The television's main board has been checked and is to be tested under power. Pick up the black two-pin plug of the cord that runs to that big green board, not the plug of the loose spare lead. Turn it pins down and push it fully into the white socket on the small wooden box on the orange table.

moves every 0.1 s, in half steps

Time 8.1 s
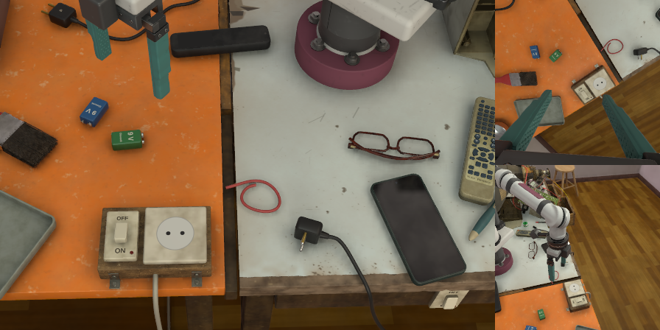C557 R476653380500600500579500438080

hold
R515508495500498500500
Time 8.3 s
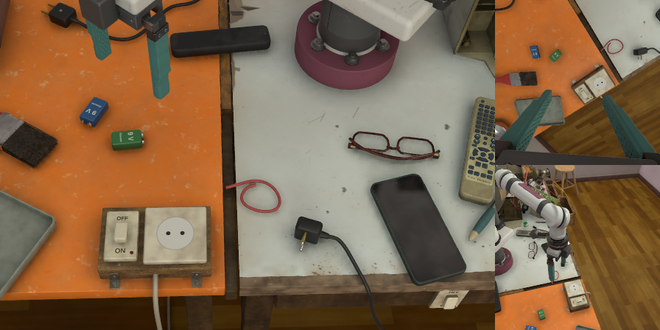C557 R476653380500600500579500438080

R540522491498494501500
R565536484496490502500
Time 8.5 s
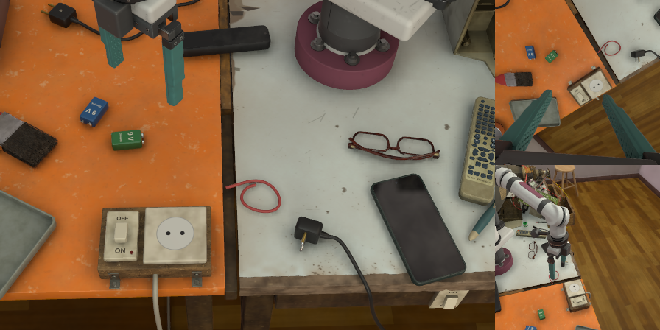C557 R481656379499600499580500441080

R585548479495488502500
R595556477495486502500
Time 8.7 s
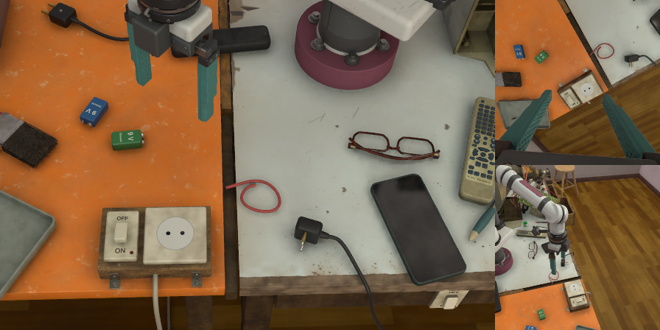C557 R490662377498600497583500444080

R599560475495486502500
R597562476496486500500
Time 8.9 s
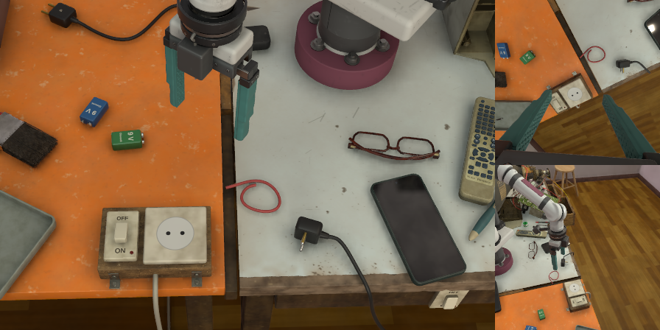C557 R501668375497600496586501448080

R595564477496486500478
R594568475496486500500
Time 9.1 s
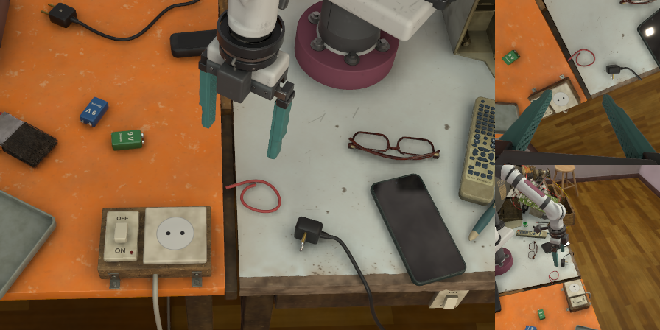C557 R510675372497600494588500453079

R592572476494488501500
R588578476494486501500
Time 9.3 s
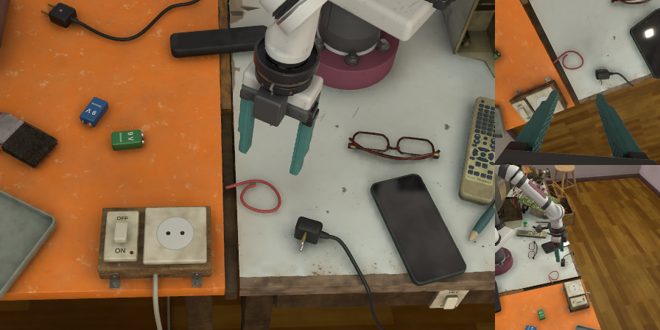C557 R520683370496600492590500457058

R582582477494486501500
R567582479494484501500
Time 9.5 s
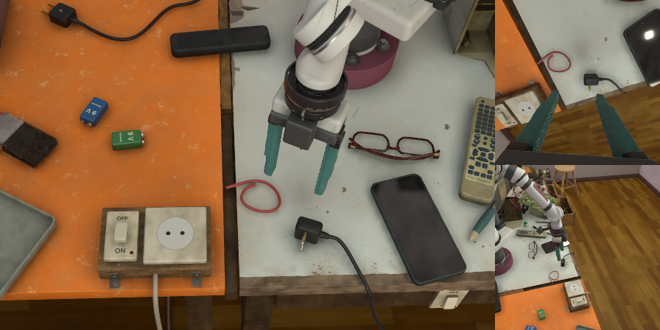C557 R526689368495600491592501460058

R549576482494486501500
R531564486494488501500
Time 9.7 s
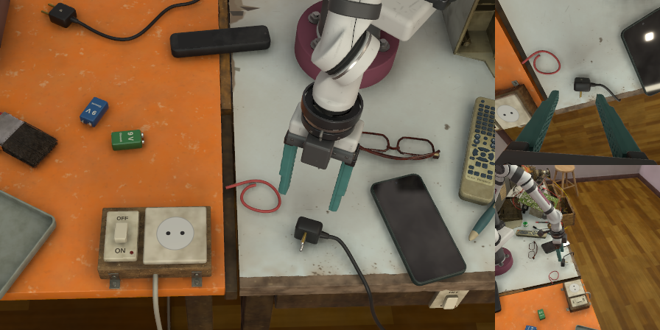C557 R532699366495599489594501466058

R517548490496490500500
R506530495
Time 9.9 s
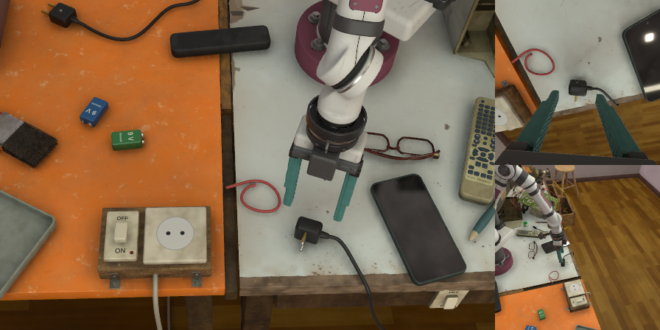C557 R533703365495599487595500469058

hold
hold
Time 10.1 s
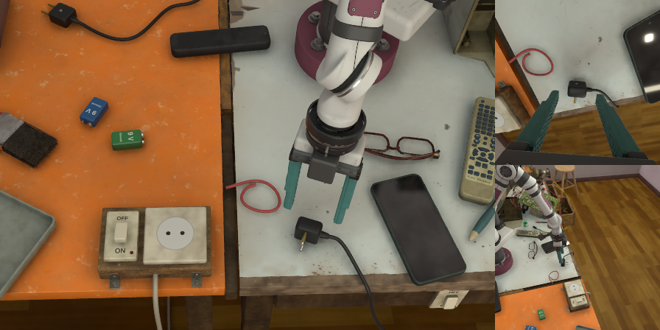C557 R533704365496599487595500469058

R499504498
R498520496
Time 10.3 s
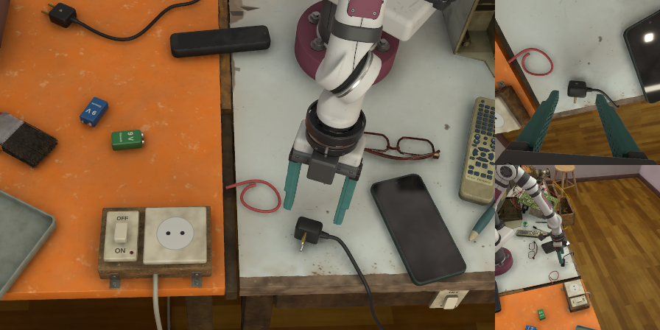C557 R533705365496599487595500469058

R495536494
R495538494
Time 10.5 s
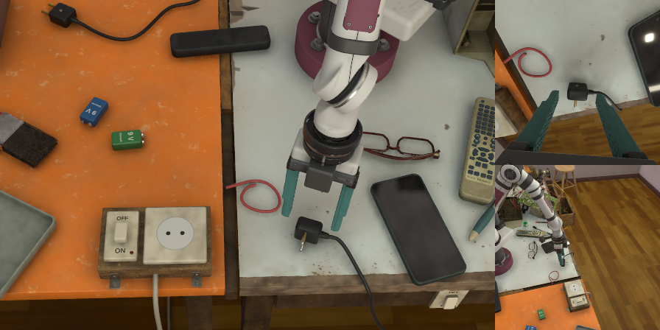C557 R533709364496599487595500469058

R498532495497500499460
R499522498497500499460
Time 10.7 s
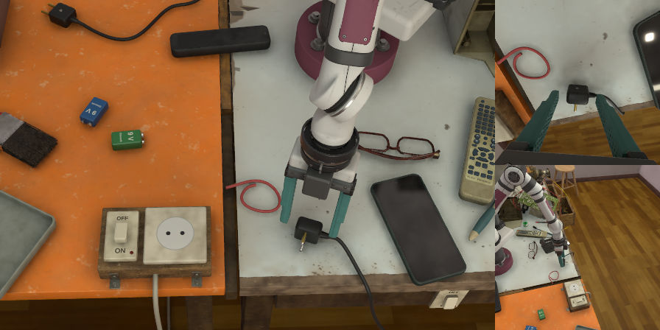C557 R533712364496599486595499469057

R499512498500500500460
R499504498500500500460
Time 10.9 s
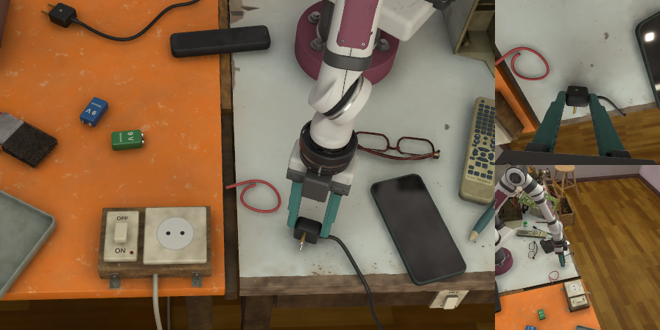C557 R533713364496599487595499469035

R500500500500500500464
hold
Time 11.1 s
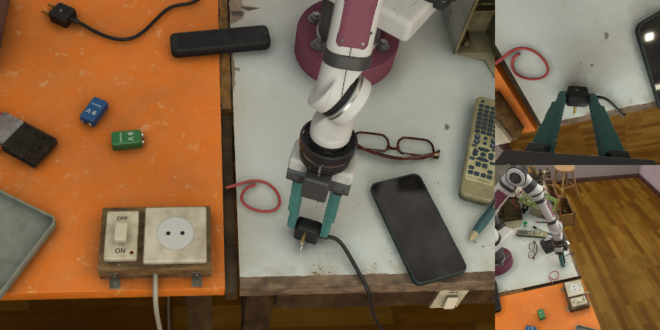C557 R533713364496599486595499469035

hold
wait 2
R500490500506494504500
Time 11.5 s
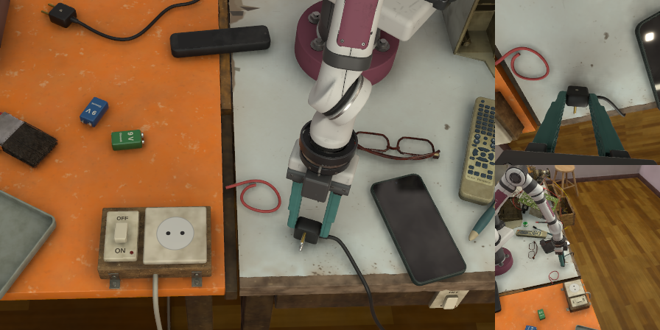C557 R533713364496599487595500470035

R499478498513486509500
R495466498518480516500
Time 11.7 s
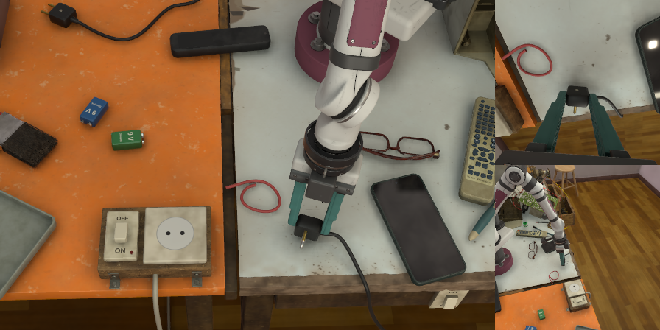C557 R532710364493599492597505476035

R490460498522476519500
R486460498523476518500
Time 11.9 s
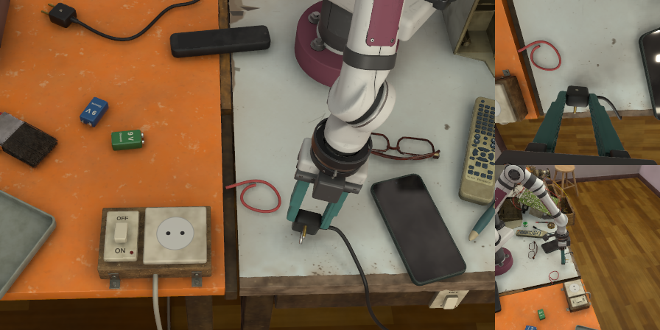C557 R531705363486599499598513485035

R483462497526476519500
R481466497526474519500
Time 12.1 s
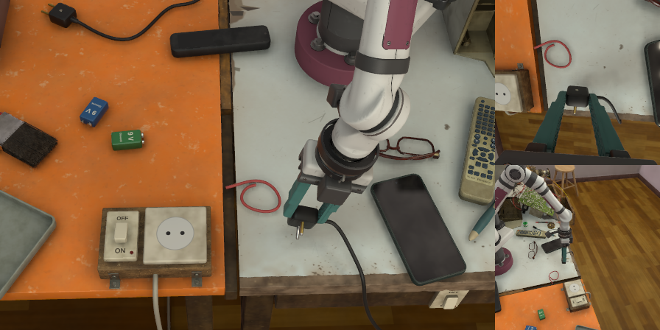C557 R530703363482598504598519492035

R477468497524474520500
R474472496524474520500
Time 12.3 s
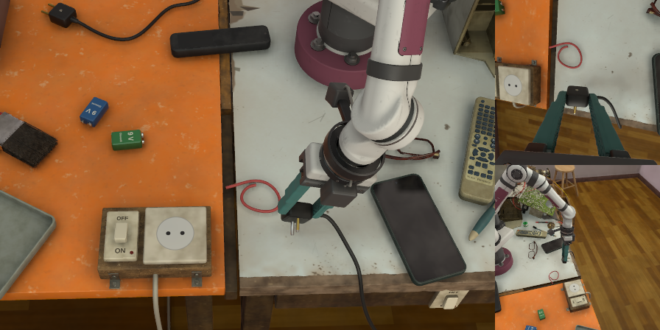C557 R527698363472595512596527506035

R470474496524474520500
R468478497524474520500
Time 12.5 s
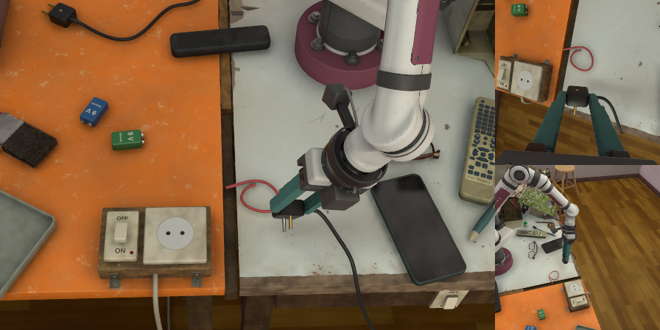C557 R524696362464592517593533518035

R466480498524476520500
R465482496524476520500
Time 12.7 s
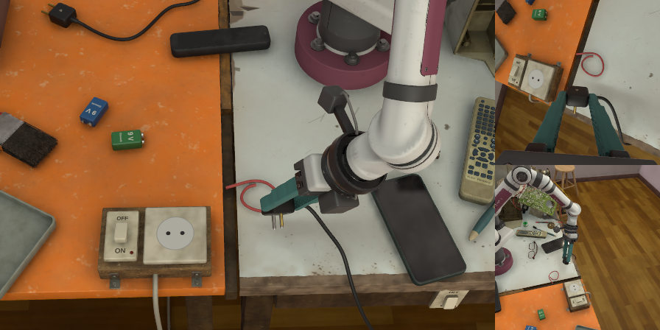C557 R520694362457587522589537528035

R463484497524474520500
R463488497526474519500
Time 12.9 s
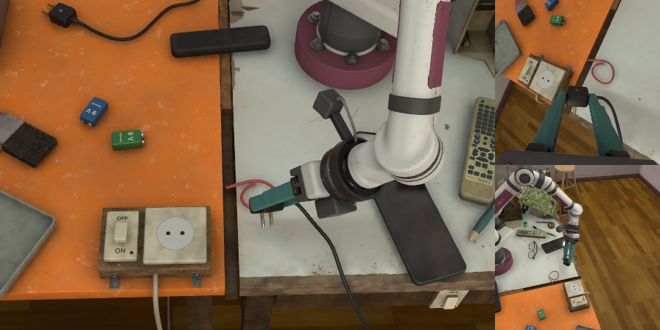C557 R516692362449582525583540540035

R461490496524474520500
R461492496524474520500
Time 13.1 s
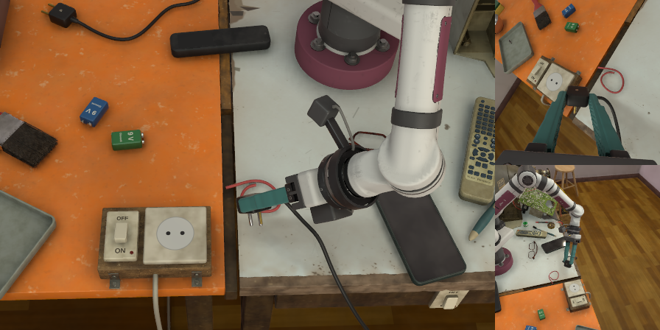C557 R513692361443578527578541548035

R459494497524474520500
R462496498524474520500
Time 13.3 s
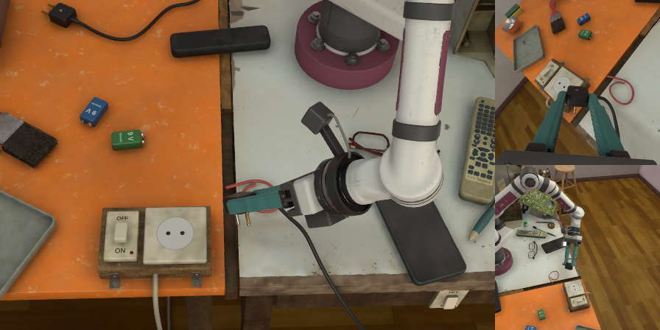C557 R508691361433569528568541561035

R462498498524474520500
R463500495524474520500
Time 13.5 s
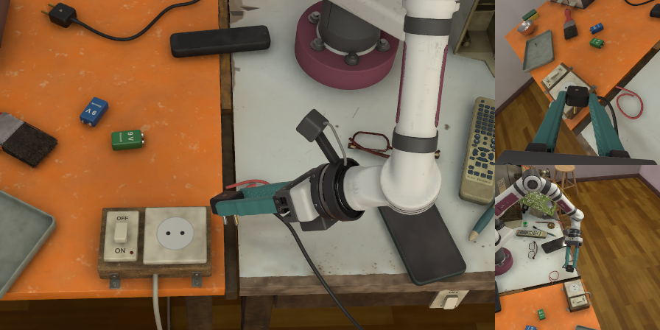C557 R504691360426562527559540570035

R463502497524474520500
R463504497524474520500
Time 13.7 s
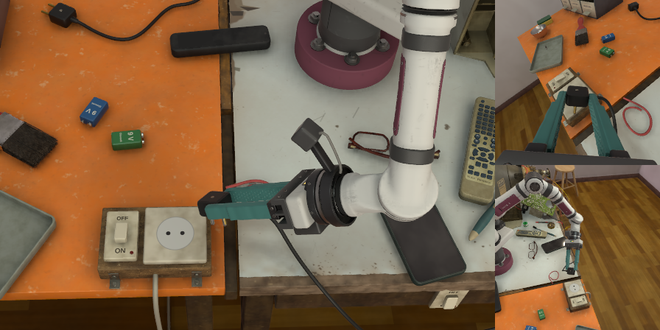C557 R500691360420555525550537579035

R466504498524474520500
R469508499524476520500
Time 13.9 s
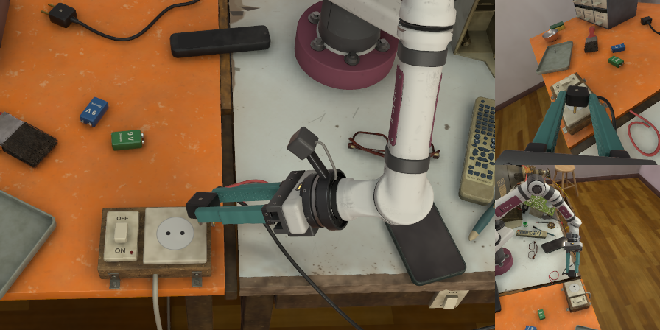C557 R497691360414547522540533586035

R471510498524476520500
R472510497526474519500
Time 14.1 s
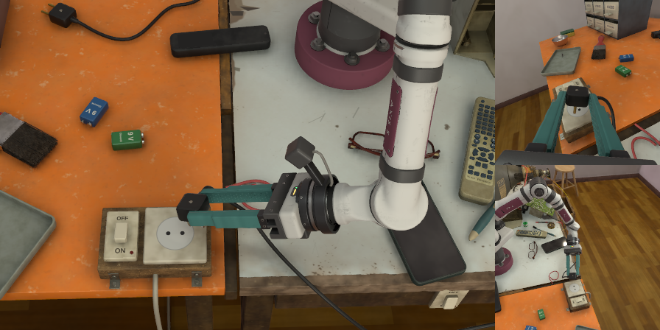C557 R494693359410539518530528591035

R475512498526474519500
R479514498523474518500
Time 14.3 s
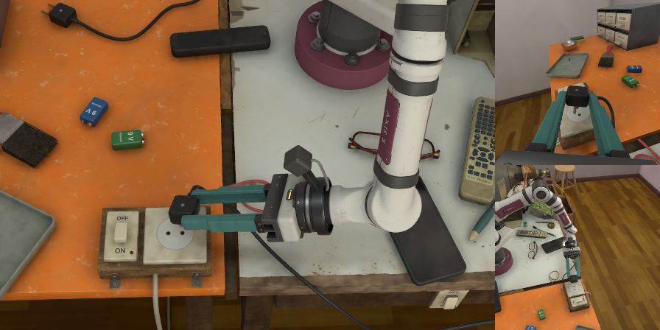C557 R491694359406531513520520596035

R483516501523474518500
R487516501523474518500
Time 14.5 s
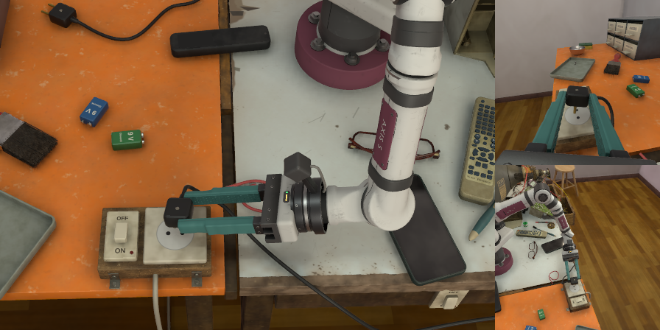C557 R489696359403524506509513599035

R489516500523476518500
R494514501520480515500
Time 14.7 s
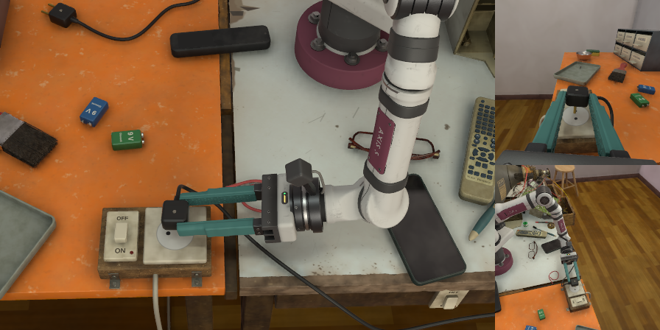C557 R488697359402518499500505600035

R496512502514486511500
R500508500508492507500
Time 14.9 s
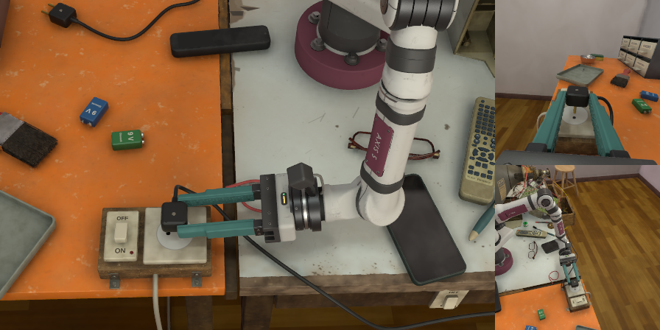C557 R488698359401514496496501600035

hold
R500500500
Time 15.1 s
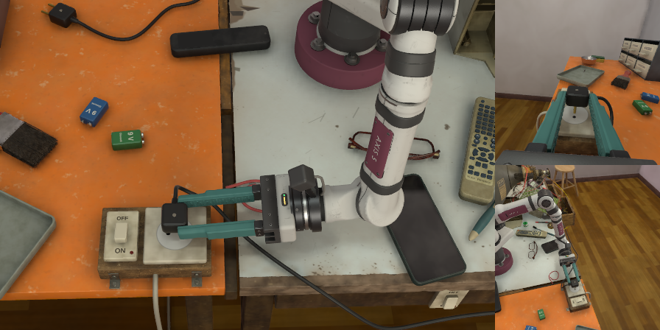C557 R488699359401513495495501600035

hold
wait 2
R497504499502500499500
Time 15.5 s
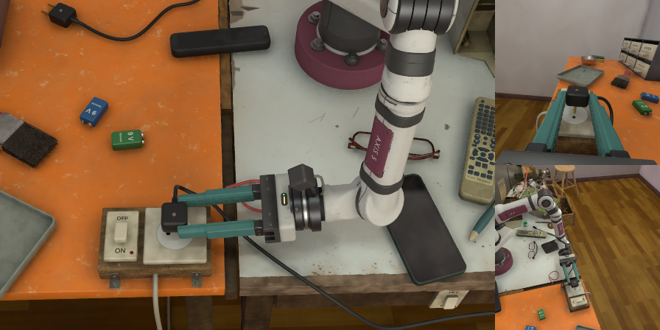C557 R488699359401514495495501600035

R497510499
R498514501
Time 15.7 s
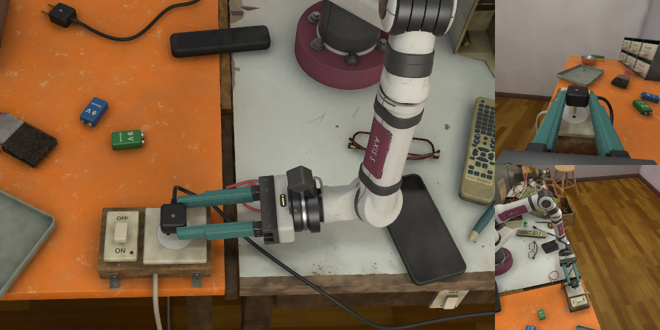C557 R488699359401514495495500600035

R500514500
R500516500
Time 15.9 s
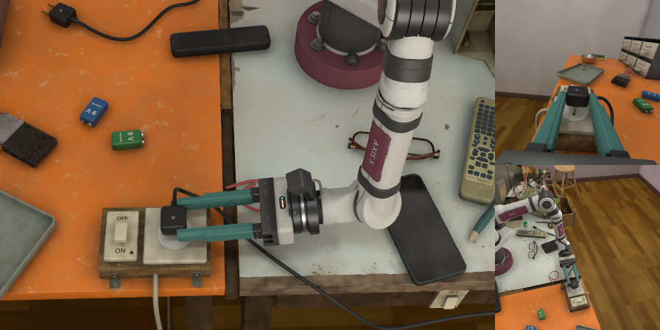C557 R488701359401514495495500600035

R500518500
R500520500
